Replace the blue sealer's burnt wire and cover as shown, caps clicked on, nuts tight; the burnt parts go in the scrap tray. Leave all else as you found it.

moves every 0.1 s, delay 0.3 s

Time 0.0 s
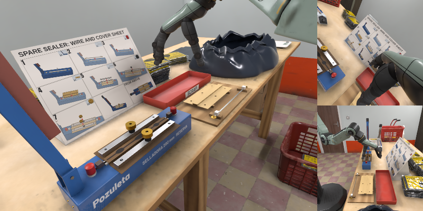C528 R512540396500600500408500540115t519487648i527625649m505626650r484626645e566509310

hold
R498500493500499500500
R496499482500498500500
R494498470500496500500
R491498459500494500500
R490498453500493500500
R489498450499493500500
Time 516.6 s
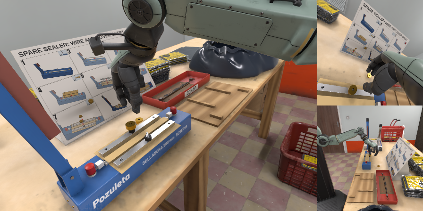C528 R477555363500600500447501585036t519529649i530584650m508583650r487548580e578510312

R500500514500482501500
R500500514500482501500
R500500514500482501500
R500500514500482500500
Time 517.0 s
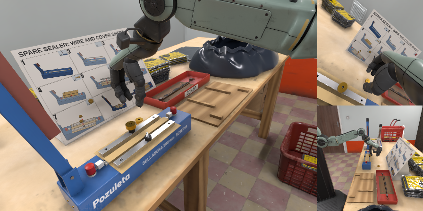C528 R477555369501600500425501566036t519529649i530584650m508583650r487548580e580510316

R499499515500482500500
R499500514500482500500
R500500514499481500500
R501500514499481500500
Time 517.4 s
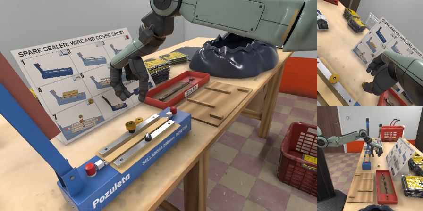C528 R477555375500600500410500543036t519529649i530584650m508583650r487548580e579509322

R500500515500482500500
R499502514500483500500
R500508511500486501500
R501516508500489501500
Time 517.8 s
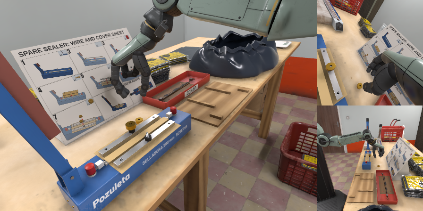C528 R477555381501600500401501515036t519529649i530584650m508583650r487548580e576504330

R500526505500492500500
R500531503500496500500
R501530501
R500524501
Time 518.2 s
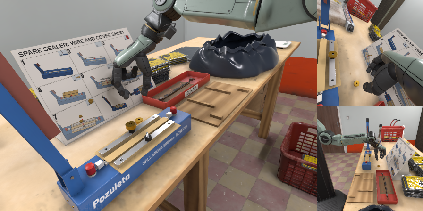C528 R477559386500600500400500493036t519529649i530584650m508583650r487548580e573499338

R500514500
hold
hold
hold
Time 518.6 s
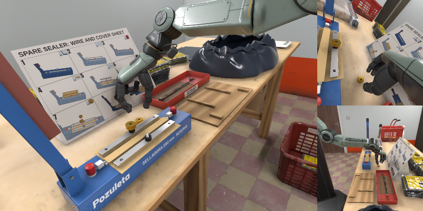C528 R477572387500600500401500489036t519529649i530584650m508583650r487548580e570496341

hold
hold
hold
R501506496
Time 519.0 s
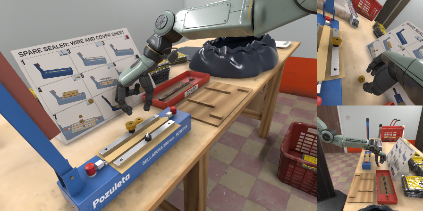C528 R477573387500600500401500489036t519529649i530584650m508583650r487548580e570496341

R501512492500499500500
R501514493
R501512496
R500512498
R500511499
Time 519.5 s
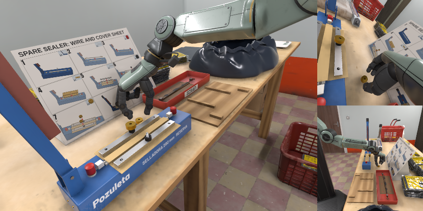C528 R477576385500600500401500488036t519529649i530584650m508583650r487548580e570497340

R500507499
hold
hold
hold
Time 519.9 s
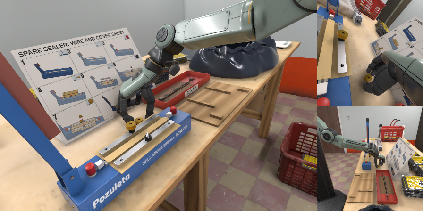C528 R477581384500600500401500489036t519529649i530584650m508583650r487548580e569495341

Rt501503500i500497500m500498500
Rt501507500i500494500m500494500
hold
R500501500t500507500i500494500m500494500
Rt500506500i500494500m500494500
R500501500t500507500i500494500m500494500
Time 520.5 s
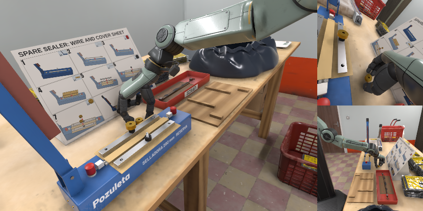C528 R477581384500600500401500488032t519530649i531581650m508581650r487548580e569495341

Rt500507499i500494499m500494499
Rt500503499i500499500m500497500
Rt500510497i499496498m500497498r500500499
Rt501517495i499493498m500494497r500500496
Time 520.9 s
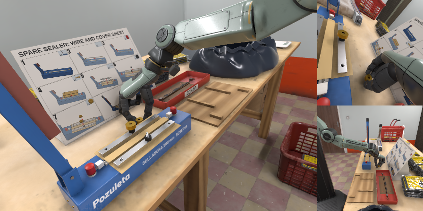C528 R477581384500600500401500488019t520536650i531574651m508574650r487548580e569495341

Rt502522493i498490497m500492496
Rr500500496
Rr500500497
Rt502519494r500500497
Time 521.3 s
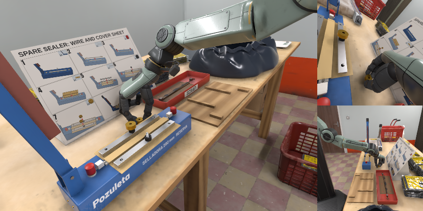C528 R477581384500600500401500488016t519537649i531573650m508572650r487548578e569495341

Rm499491496r500501497
R500499500r500501497
R500489500
R500476500i499489496r500501497
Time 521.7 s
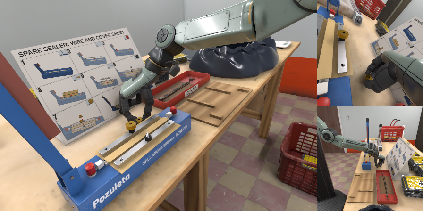C528 R477581384500600500401500488015t520538649i531573650m508572650r487548574e569496341

R500464500
R500457500
R500458498500498500500t501519494i498491497r500501498
R501464495499495499500
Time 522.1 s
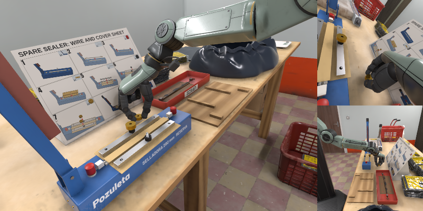C528 R477576384500600500401500488015t520539649i531573650m507572650r487549570e571498339

R502474491499491499500
R503484488500487500500
R504492485500484500500
R504497483499482499500
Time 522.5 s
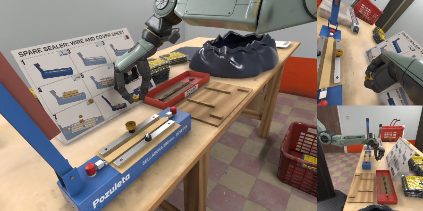C528 R478559383500600500401500485014t520539649i531572650m507572650r486551568e573500337

R504499482499481499500
R504500482499481500500
R505501482499481500500
R505500482499481500500
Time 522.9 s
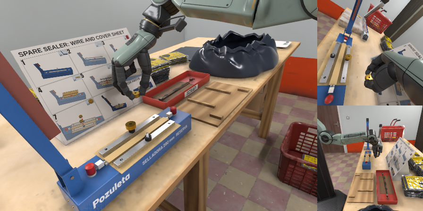C528 R479555377500600500407500463014t520539649i531572650m507572650r487551567e572499338

R505499482500481500500
R504499482500482500500
R504500482500482499500
R505500482499481499500
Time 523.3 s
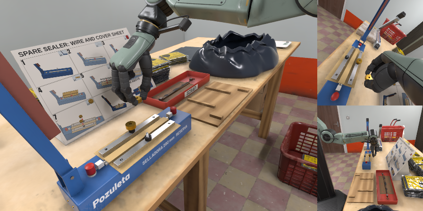C528 R481555369500600500422500438014t520539649i531572650m507572650r487551567e569497338

R505500483499481500500
R505499483500482500500
R505500482500482499500
R504500482500481499500
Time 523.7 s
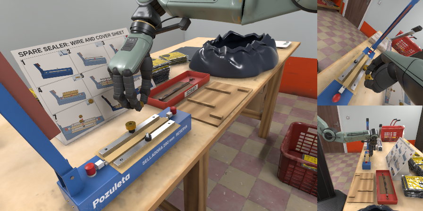C528 R483555361500600500443500418014t520539649i531572650m507572650r487551567e565495338

R504499482500481500500
R505499482499482500500
R505500482499482499500
R505500482500482499500
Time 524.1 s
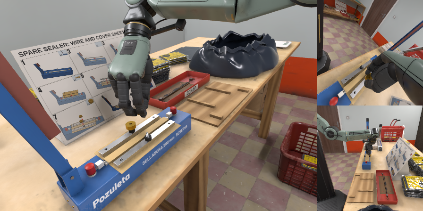C528 R485555353500600500469500405014t520539649i531572650m507572650r487551567e561492336

R504499482500482500500
R504500484500484500500
R503503489500488500500
R502507494500493499500
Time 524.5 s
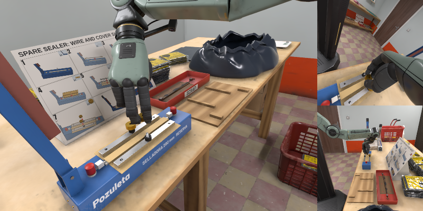C528 R487555345500600500496500400014t520539649i531572650m507572650r487551567e557490333

R501505497
hold
hold
R501500500
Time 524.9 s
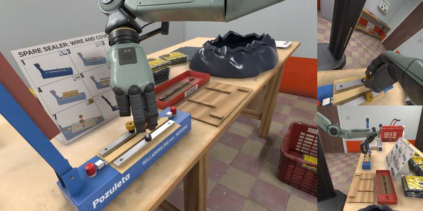C528 R488556340500600500515500401014t520539649i531572650m507572650r487551567e554489331

hold
hold
hold
R500504500
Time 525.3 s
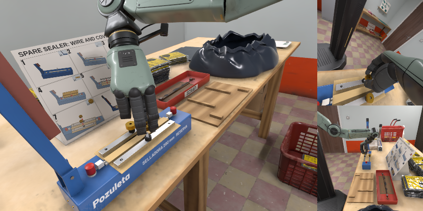C528 R488557339500600500515500401014t520539649i531572650m507572650r487551567e554489331

R500508500500499501500
R500509500
R500507500
R500504500
hold
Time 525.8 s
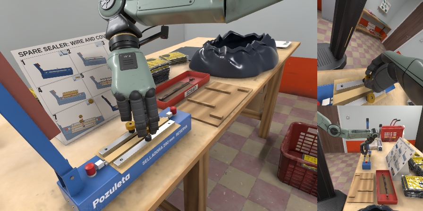C528 R488559339500600500516500401014t520539649i531572650m507572650r487551567e554489331

hold
R500500500500497500500t501518495i498490497r500501500
hold
R500500500500512500500
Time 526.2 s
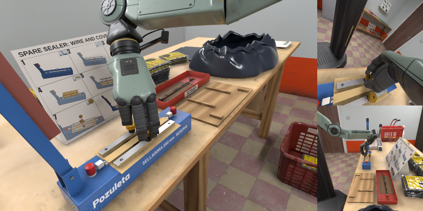C528 R488561339500600500516500401014t520539649i531572650m507572650r487551567e554489331

R500500500500529500500t500516495i498491497m501492497
R501500500500538500500
R501500500500542500500
R500500500500543501500
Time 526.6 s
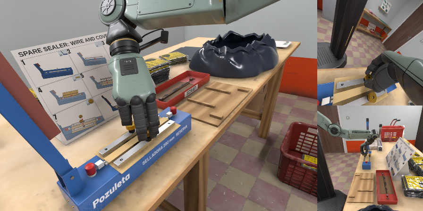C528 R488561339500600500511500401014t520539649i531572650m507572650r486552567e555490331

R500500500500543501500
R501500500500542501500
R501500500500541501500
R500500500500539500500
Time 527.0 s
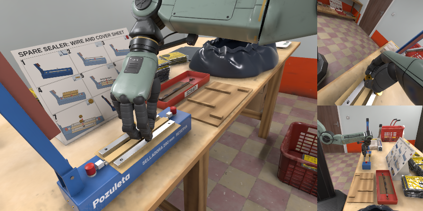C528 R488561339500600500452500412015t519538649i531572650m509572650r486552567e572504325

R500500500500536500500
R501500500501534501500t502516495
R501500500501532501500
R500500500500531500500
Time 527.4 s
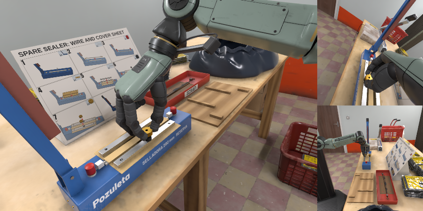C528 R488561339500600499410500457015t519538649i531572650m509573650r486552567e588513316

R500500500500530500500
R501500500501529500500
R501500500501529500500
R500500500500529500500
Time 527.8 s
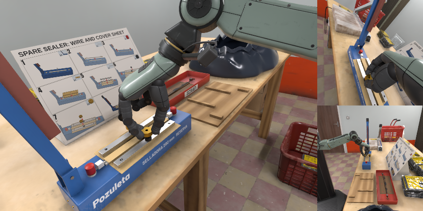C528 R488561339500600499400500505015t519538649i531572650m509572650r486552567e596517308

R500500500500529500500
R501500500500530500500
R501500500500531499500t503516495
R500500500500532499500
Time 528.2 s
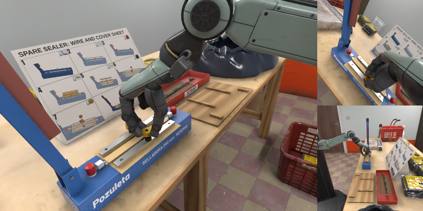C528 R488561339499600500412500548015t519538649i531572650m509572650r486552567e599517304

R500500500500534499500
R500499500500536499500
R500499500500537499500
R500500500500535500500
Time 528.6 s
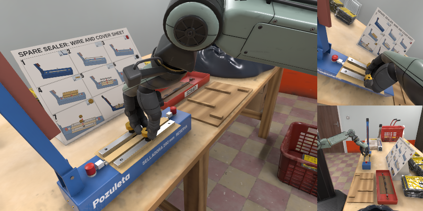C528 R488561339499600500444500583015t520538649i531572650m509572650r486552567e593516302

R500499500500530500500
R500499500500517499500
hold
hold
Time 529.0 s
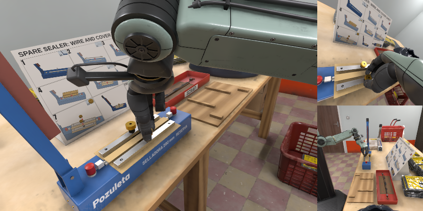C528 R488561339499600500496500600015t521538649i531572650m509571650r486552567e580512301

R501499500499499500500t500512497i498494498m499495498
R500499500499496500500t500503499i499498499m500499499
R500500500500484500500t500499500i500501500m500501500
R501500500500471501500
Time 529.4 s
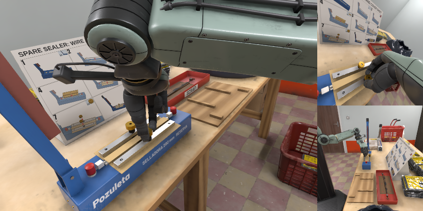C528 R488561339500600500511500599015t521538649i531572650m509571650r486552567e575510301

R501500500500465501500t500499500i500501500m500501500
R501500500500464501500i500501500m500501500
R500500500500465501500t500497500i500503500m501504500
R499500500500467501500t499495500i500506500m501508500r500498504
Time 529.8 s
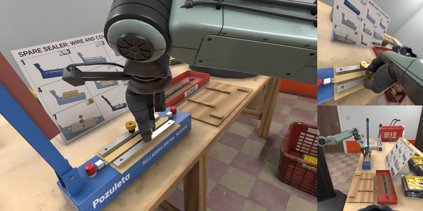C528 R488561339500600500487500599018t521536649i531573650m508573650r486552567e582513302

R500500500500468501500m500507500r500499506
R501500500500469501500t499499500i499503500m499503500r500499506
R501500500500470500500i499500500r500499507
R500500501500470500500t499502500m500499500r500499506
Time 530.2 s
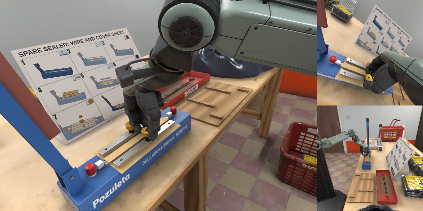C528 R488561339500600500438500579025t521533649i531577650m509577650r487551568e594516303

R500501501499470501500r500498505
R500501500499471501500
R500500500499471500500
R500500500499470500500
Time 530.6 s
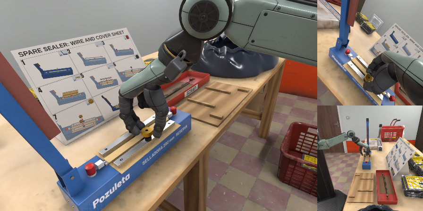C528 R488561339500600501409500542029t520532649i531580650m508580650r487549577e598517305

R500500501499469500500
R500501501500468500500
R500500500500466500500
R500500500499464499500
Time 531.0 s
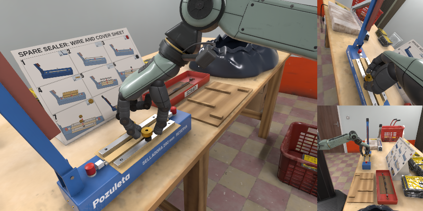C528 R488561339500600500400500498028t519533649i530580650m508580650r487548580e596516309

R500500500499462499500
R500499500499460499500
R500499500500458499500
R499499500500458499500
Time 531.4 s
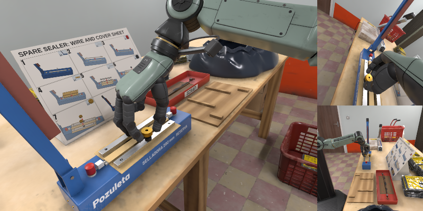C528 R488561339499600500414500448028t519533649i530580650m508580650r487548580e586512317

R500500500500459499500
R500499500500460499500
R500499499500462499500
R500499499500464499500
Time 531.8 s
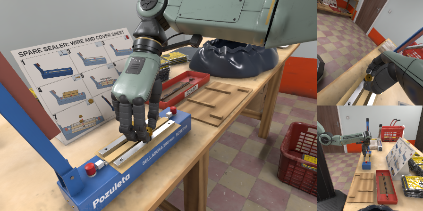C528 R488561339499600500461500408028t519533649i530580650m508580650r487548580e570503326

R501499500500465499500
R501498500500471499500
R501498499501484499500
R501499499501495499500
